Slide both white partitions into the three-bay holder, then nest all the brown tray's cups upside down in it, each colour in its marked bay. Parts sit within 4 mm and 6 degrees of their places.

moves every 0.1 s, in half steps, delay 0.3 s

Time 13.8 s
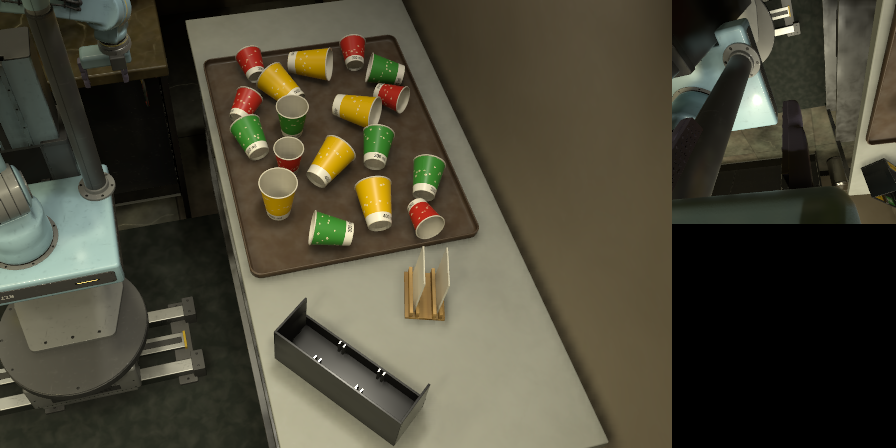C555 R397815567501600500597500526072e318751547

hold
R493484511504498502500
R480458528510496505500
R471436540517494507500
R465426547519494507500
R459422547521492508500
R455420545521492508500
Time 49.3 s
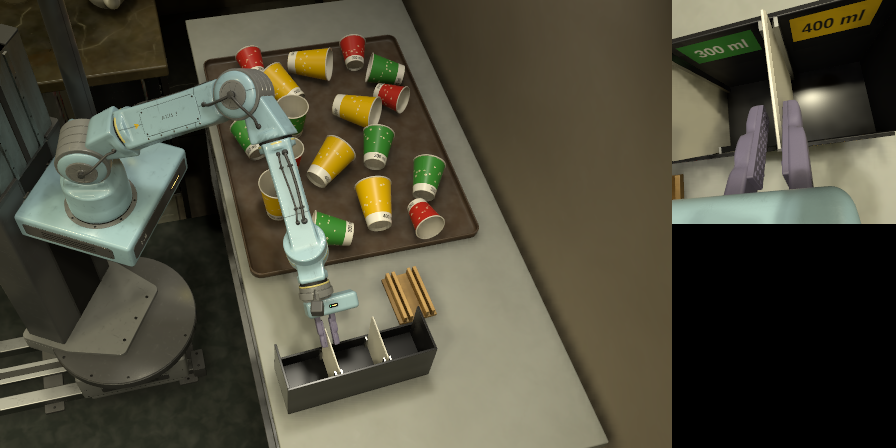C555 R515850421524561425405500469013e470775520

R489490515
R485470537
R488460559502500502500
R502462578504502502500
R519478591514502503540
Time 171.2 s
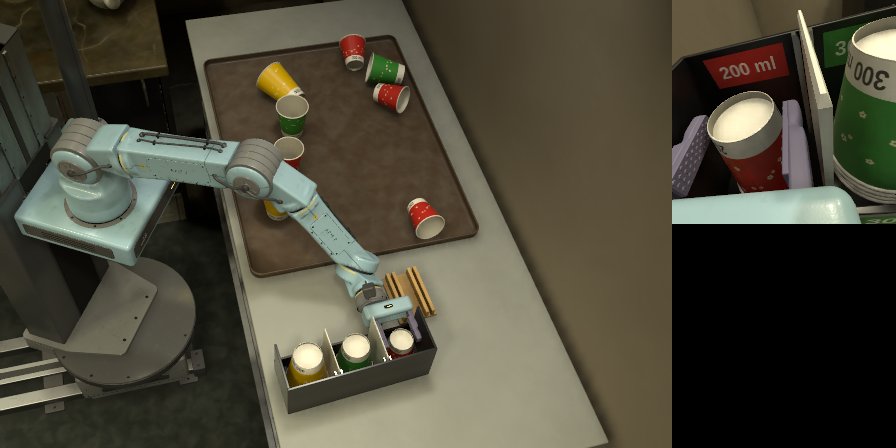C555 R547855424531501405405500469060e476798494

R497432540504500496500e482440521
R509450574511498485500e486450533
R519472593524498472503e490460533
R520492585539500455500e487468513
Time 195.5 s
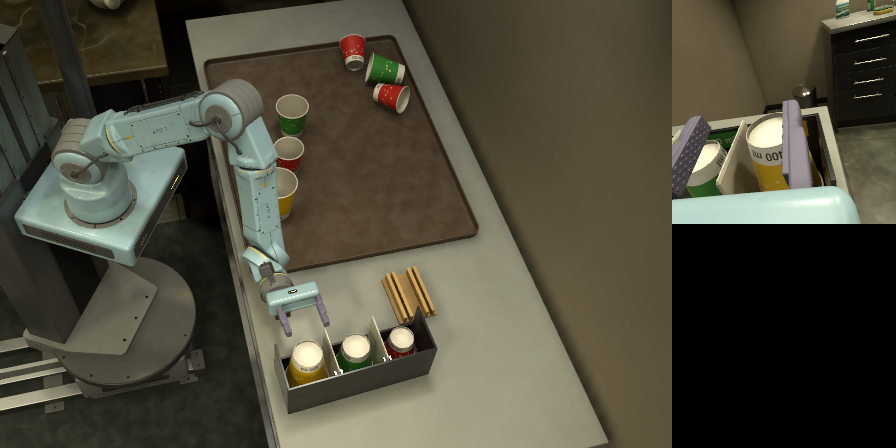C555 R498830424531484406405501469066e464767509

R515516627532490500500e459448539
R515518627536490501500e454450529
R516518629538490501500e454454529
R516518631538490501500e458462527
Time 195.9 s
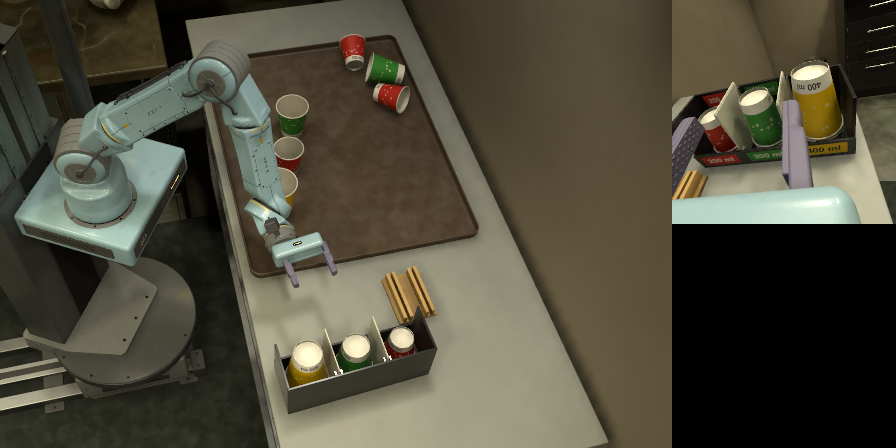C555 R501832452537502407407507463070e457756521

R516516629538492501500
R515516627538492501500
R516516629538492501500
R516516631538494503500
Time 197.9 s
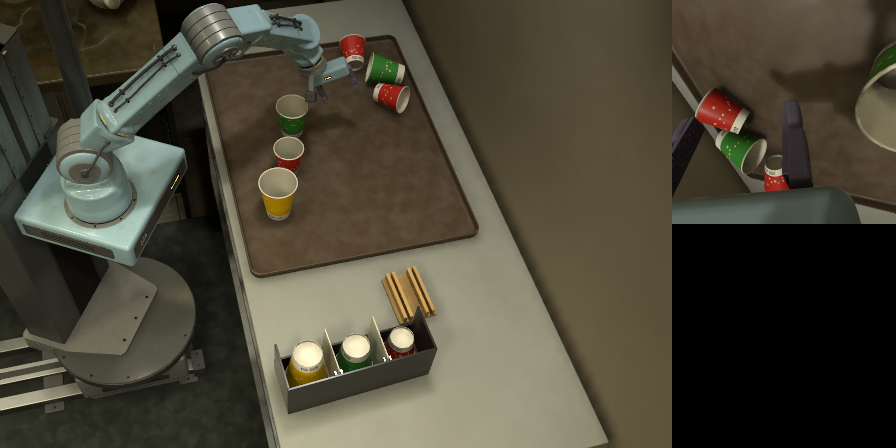C555 R516848596536593496407536487070e456759542

R514512629527500510500
R513514625521500507500
R510512608512500505500
R510510583506500502500
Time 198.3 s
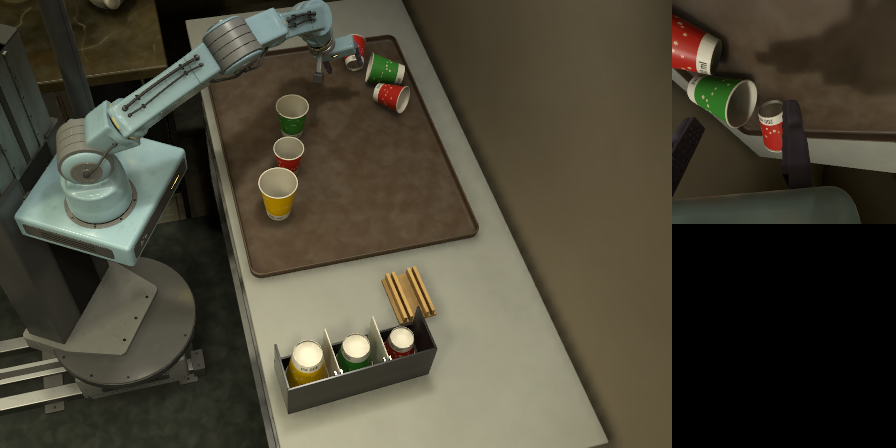C555 R519851624528594519405530495070e464773551

R508506554502500500500
R502504524
hold
hold
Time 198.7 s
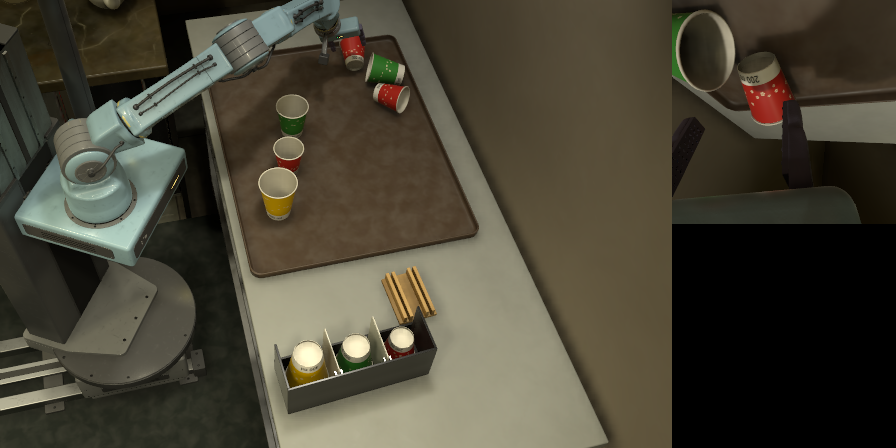C555 R521852643526593525404528497070e464784565

hold
R505520516
R512542531
R515562541e507572542
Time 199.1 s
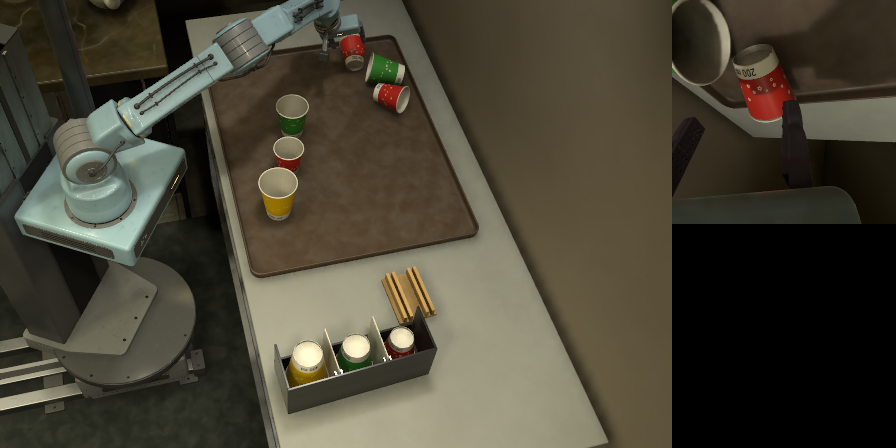C555 R521853644526593525404528497070e464785566

R517564537
R516566529
R516558521
R517542513
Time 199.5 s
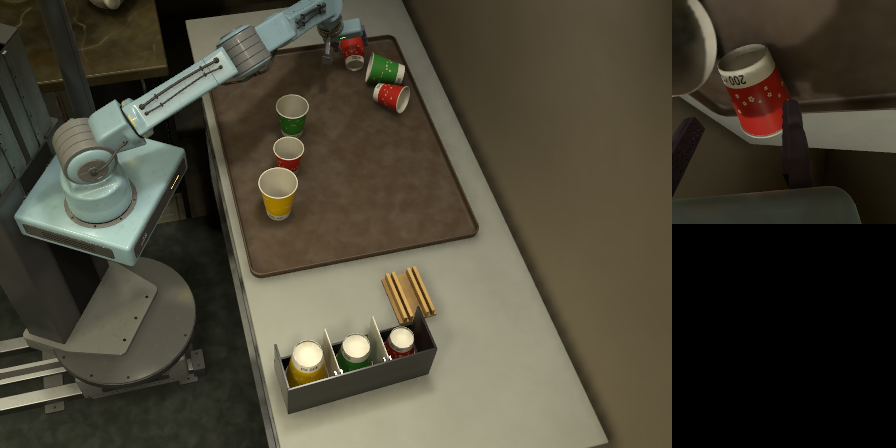C555 R524864651526593525404527497070e465798574

R515528509
R508512503
R504504500
hold
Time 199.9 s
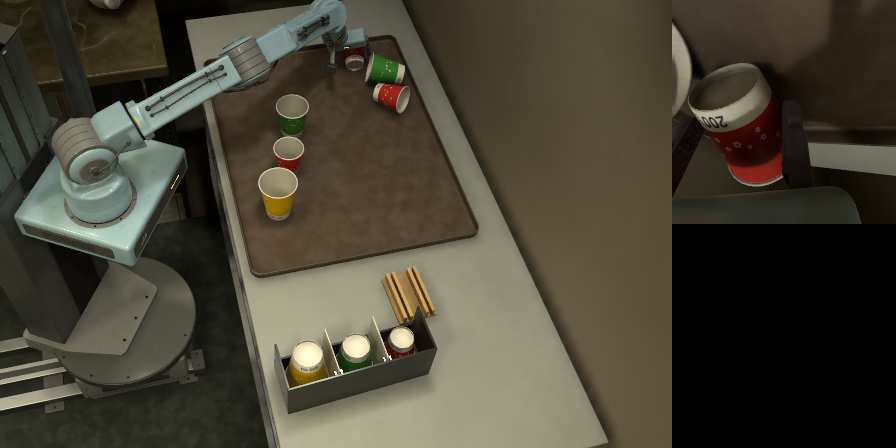C555 R527874655526593525404528497070e464810580

R500500500500500500492
hold
hold
hold
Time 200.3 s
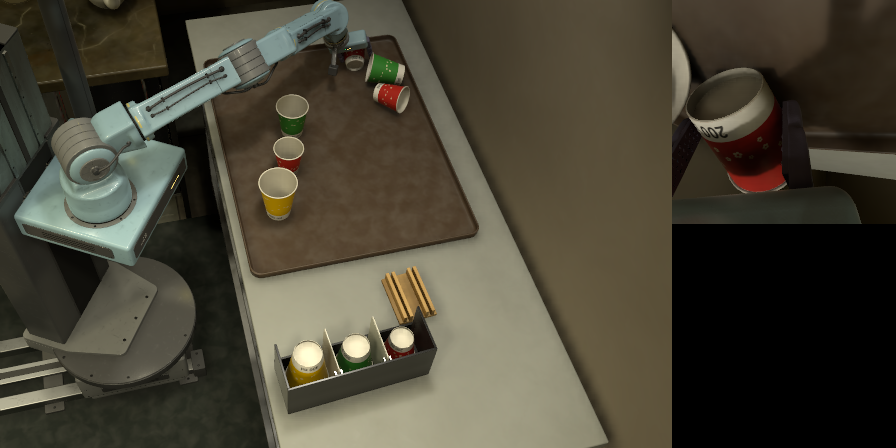C555 R528874655526593525404528497070e464811580

R500500500500500500497
hold
R500500500500500500497
hold
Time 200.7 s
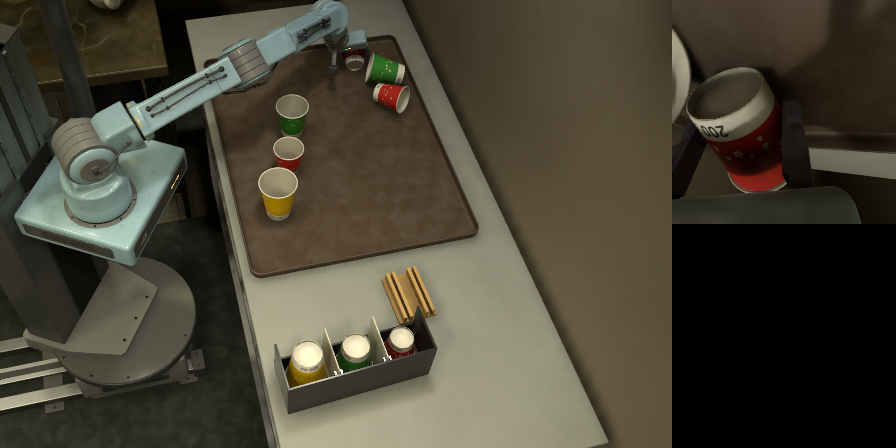C555 R528874655526593525404528497060e464811580

hold
hold
hold
hold
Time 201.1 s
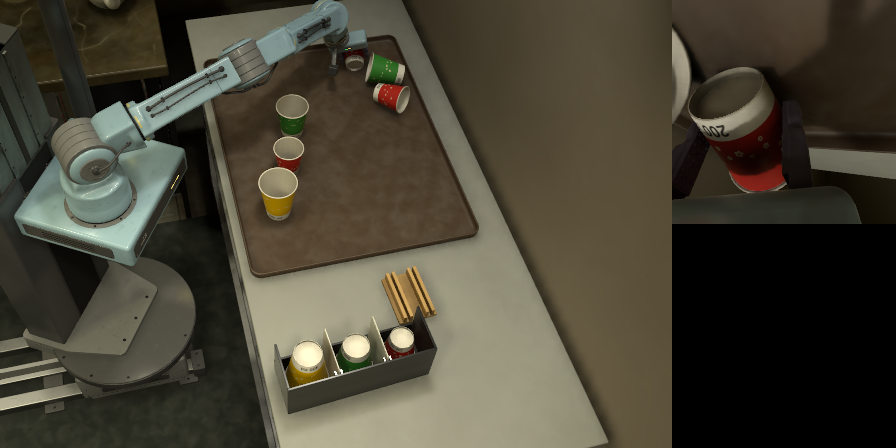C555 R528874655526593525404528497058e464811580

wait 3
R500462498
R501420492
R502386476498500498500
R503380460492500499500
R505386437486500495500
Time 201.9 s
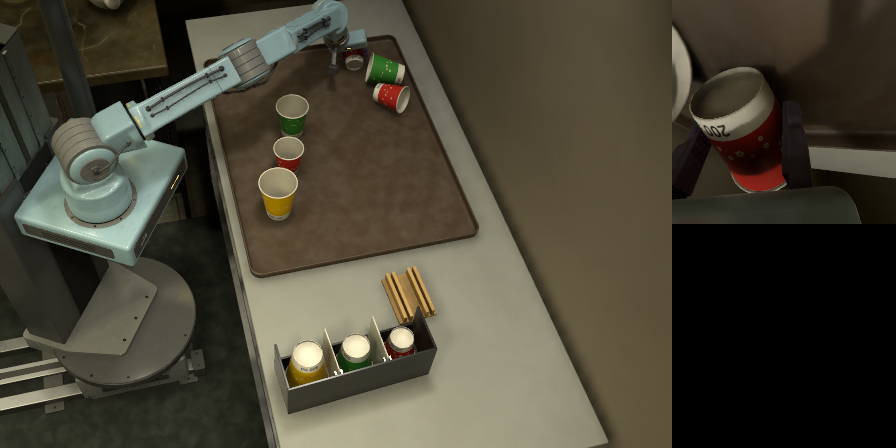C555 R528869654526593525404528497057e464805579

R508400417479500493500
R512424389471500492500e494418440
R511452375467500490500
R512472367465500491500
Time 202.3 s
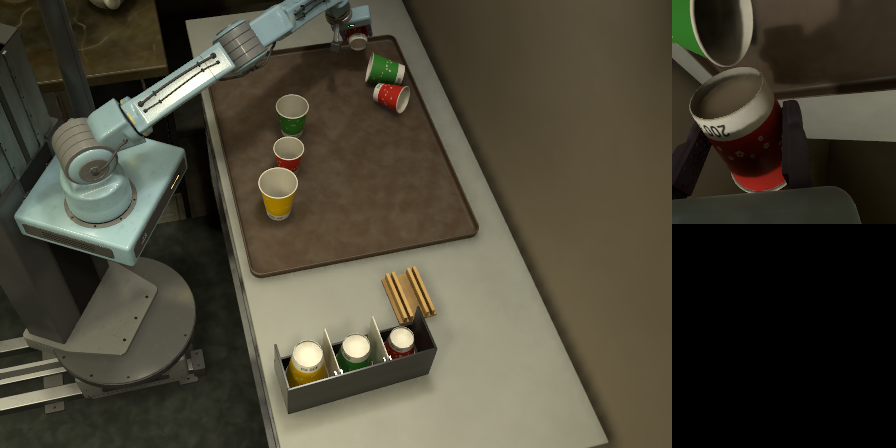C555 R528844644529594517405530494057e462786571

R512482361465500493500
R512494361465500493500
R512498359465500493500
R512500359464500495500e488462453
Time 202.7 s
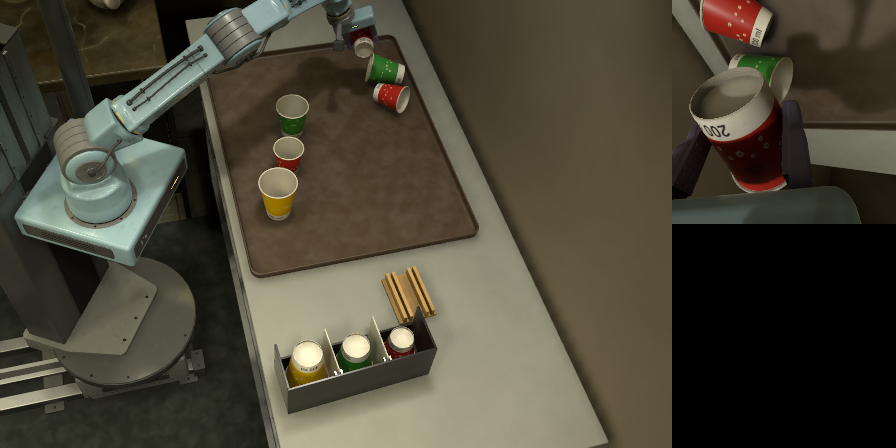C555 R531834616535593495407534487057e460770557

R512500359464500495500e489468457
R512500361466502495500e487472463
R510496365466502495500e488476469
R512496363464502497500e490480471
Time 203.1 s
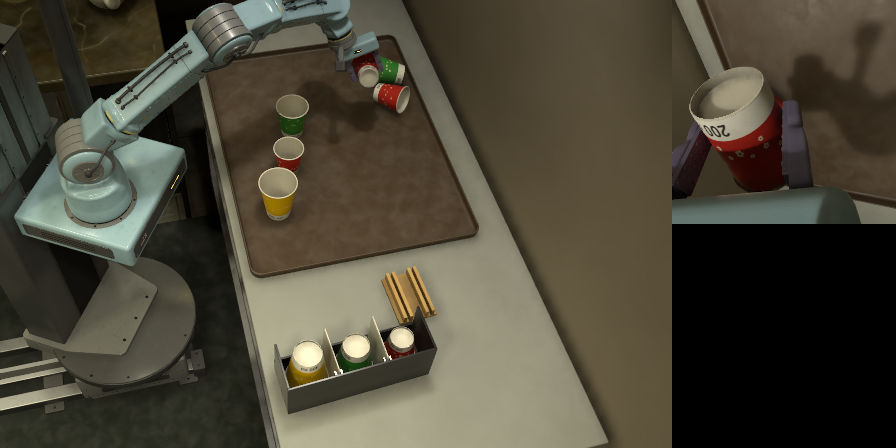C555 R533833585540587471409534478057e457761546

R512498361464502497500
R510496361464502497500
R510496363464502499500
R510496361464504499500
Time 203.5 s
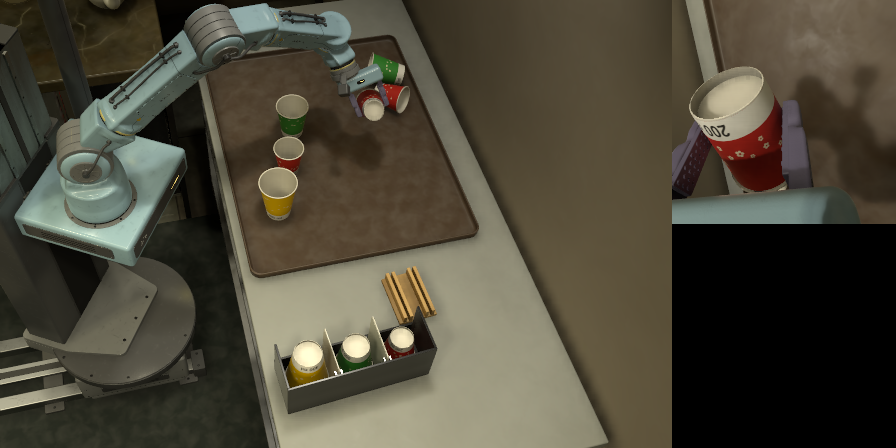C555 R535832555542575449409530471057e454756540

R510496363466504499500
R510494363466504499500e512506471
R510494361464504499500e516512471
R508496365466506501500e520518476
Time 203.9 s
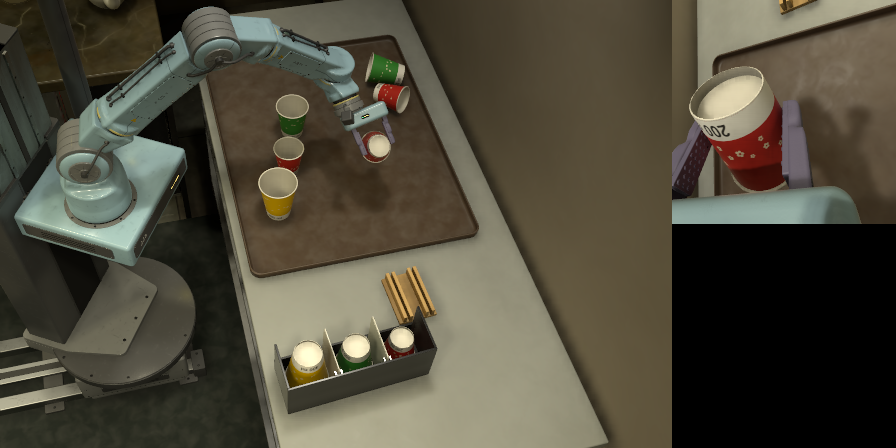C555 R537832525541558430409523466057e454755535

R508496365466506501500e522524476
R510494365464506501500e526530474
R508494365464508501500
R508494367468508500500
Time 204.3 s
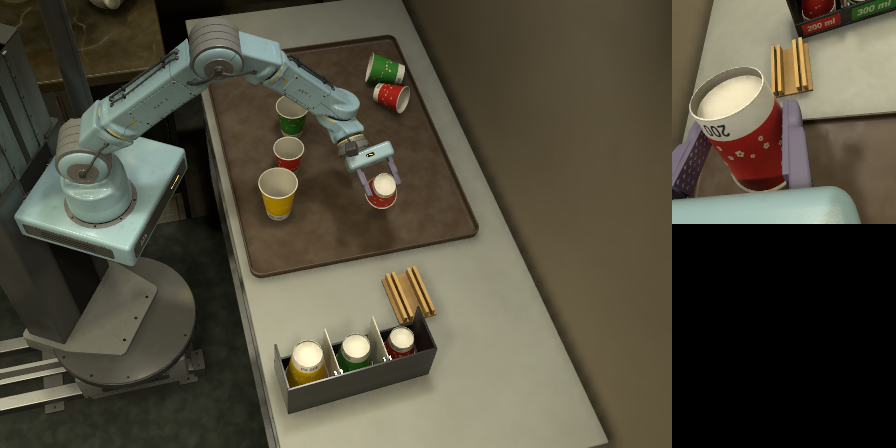C555 R539830495538538416408513464057e458759529

R508494367472506500500
R509496371478504502500
R509498379484504501500
R508498397e514528445
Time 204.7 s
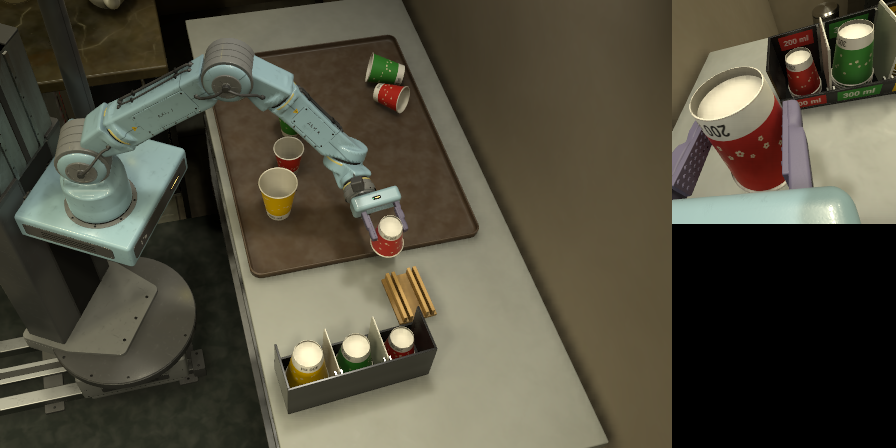C555 R541829465533516407406504468057e465767522

R506500423496500500500e506518451
R501500460
hold
hold
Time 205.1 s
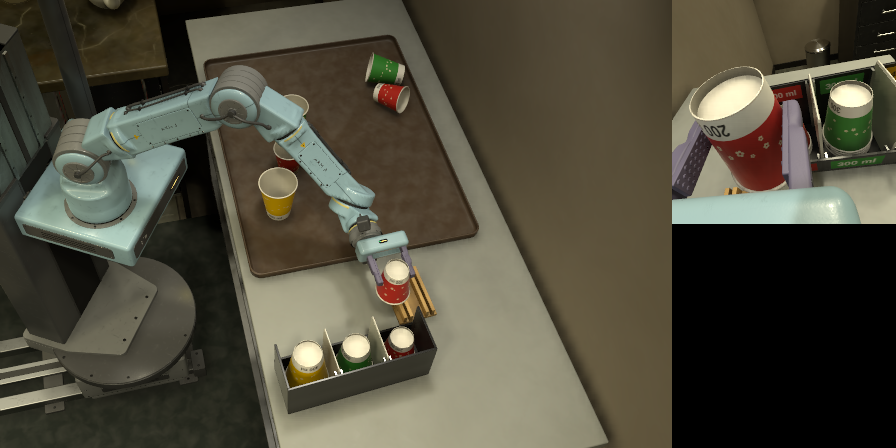C555 R542828441530507405405500470057e468773511

hold
hold
R510500475
R518502451
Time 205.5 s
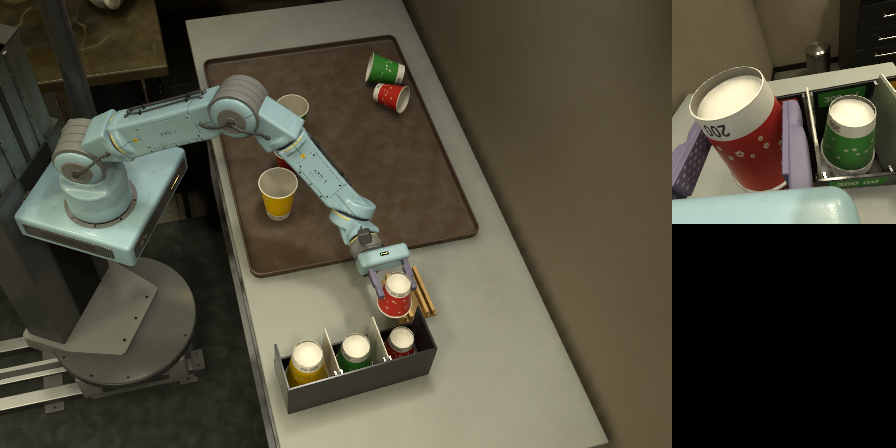C555 R542828438530506405405500469057e468773510

R519514434
R520524440500500502500
R513548461
R505570486
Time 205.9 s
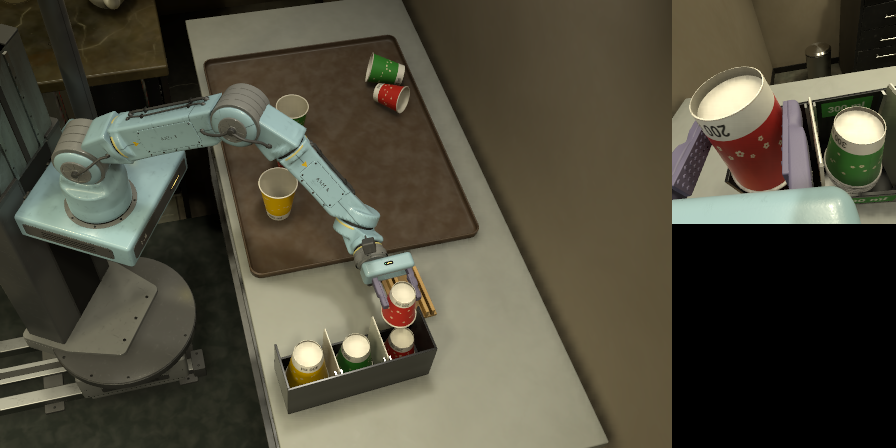C555 R545829429530506405405500470057e470778505

R502580500
R500576500
R500568500e515548491
R500560502
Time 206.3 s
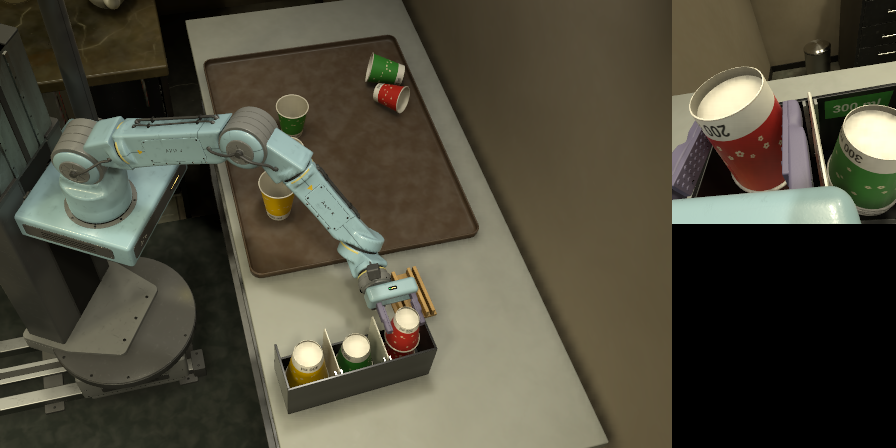C555 R547843424530507405405499470057e474789502

R500546500
R500532500
R498516500
hold
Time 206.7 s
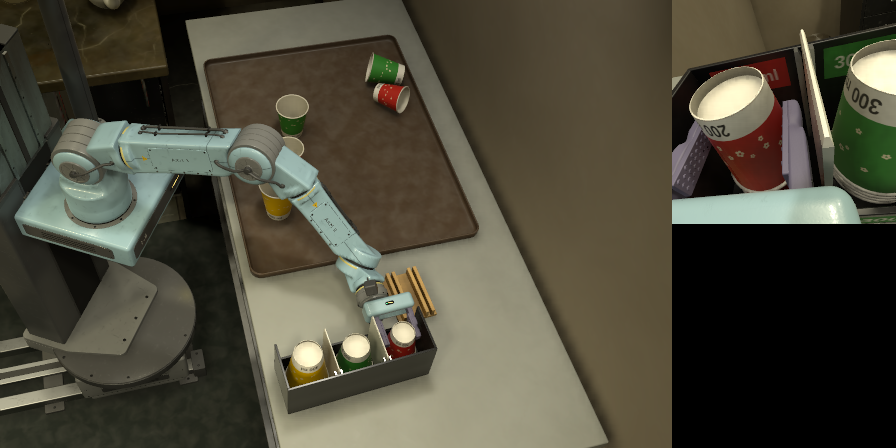C555 R547856424530507405405499470057e477798500

hold
hold
R500500500500500500506
hold
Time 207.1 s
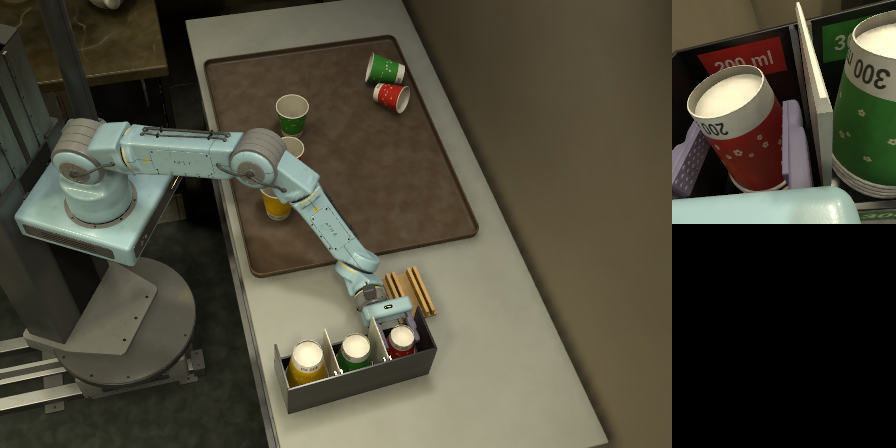C555 R547858424530506405405499469058e478800500

hold
hold
hold
R498492500
R496480500
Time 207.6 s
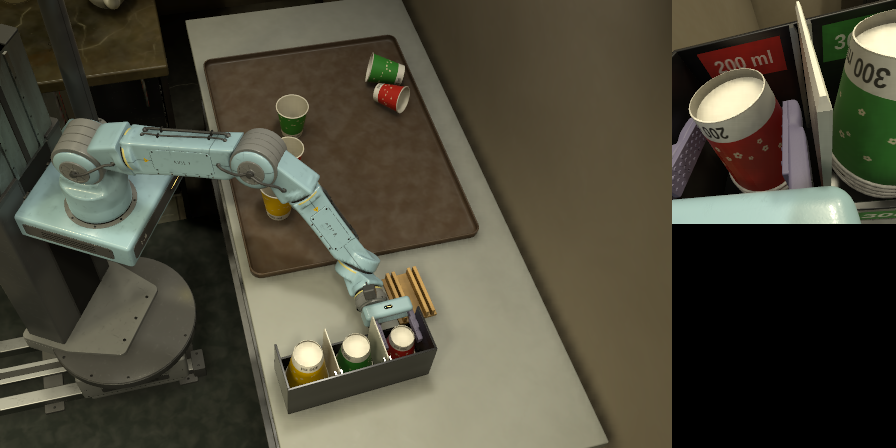C555 R547858424530506405405499469064e478800500

R493456509
R492436521
R492424527
R492426531e477434518
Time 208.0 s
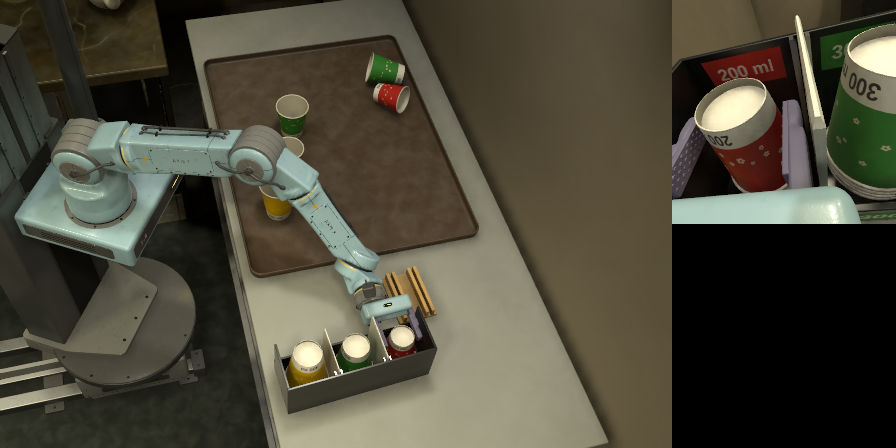C555 R546853424530506405405499469064e477795501

R494442559502500498500
R497458592506500494503
R501480618517498483500
R501494628528496472500
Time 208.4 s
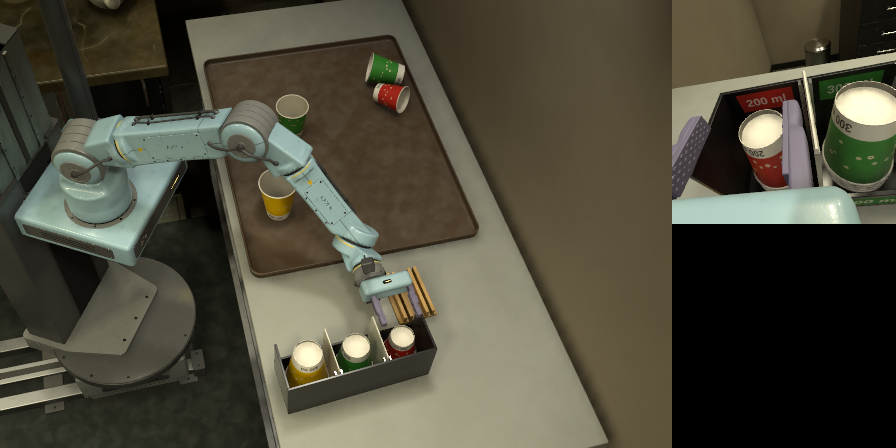C555 R544838433531507405405500469064e472781507

R502504632539496461500e474454532
R504510634551498452500e473456518
R504510632556502448500e473460512
R504510634560504449500
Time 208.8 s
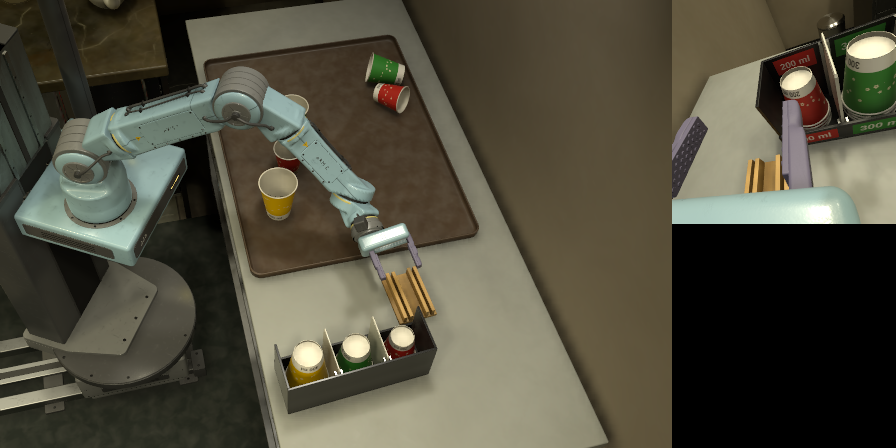C555 R545836460536518409408525469067e467771517

R504512634563508453500
R504510634563512455500
R504512634563516459500
R504510634565520461500e496494502
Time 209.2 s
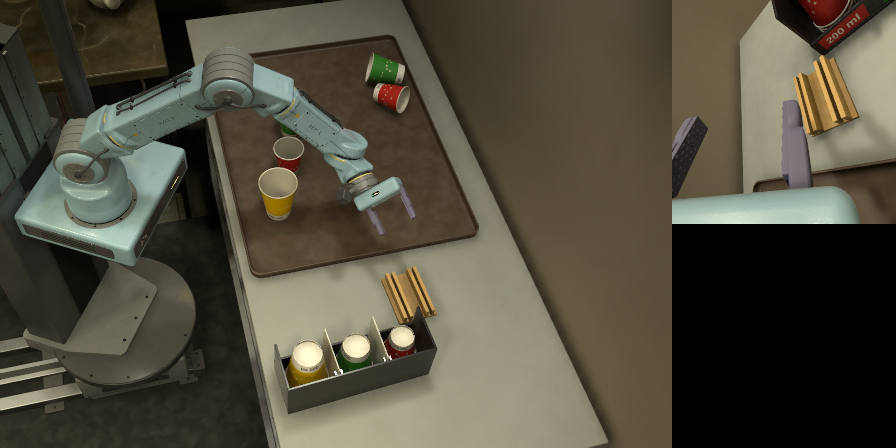C555 R545838489545541421426567492067e462763520

R504510636567522463500e500500502
R504510636566524467500e504504506
R502510636566528473500
R502508634566530477500
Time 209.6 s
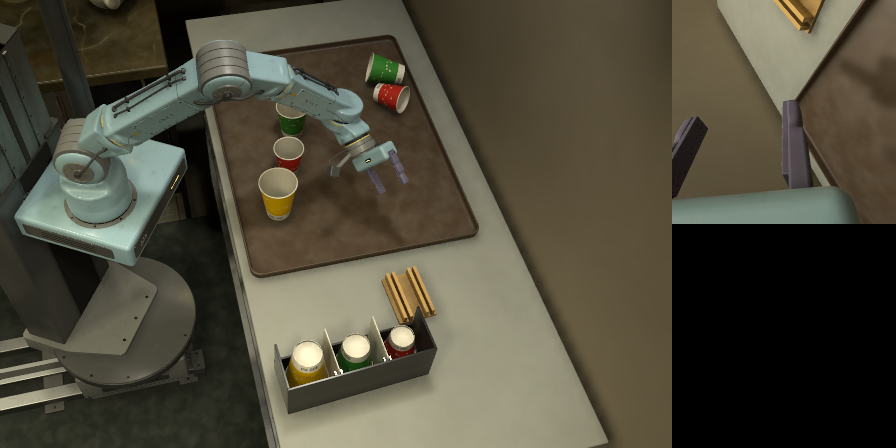C555 R546840519552560439451579537067e461761522

R502508636569534481500
R502508638569536483500e519528515
R502508636567536487500e521534514
R500508634568538493500
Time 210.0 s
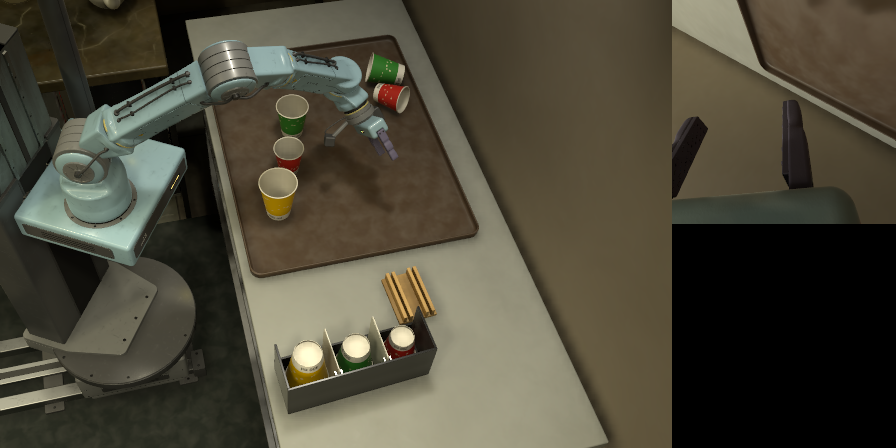C555 R547842549553576462478556580067e463764525

R500508638568540499500
R500508636564540501500
R500508638563540505500e525552540
R500506636559538510500e523556544
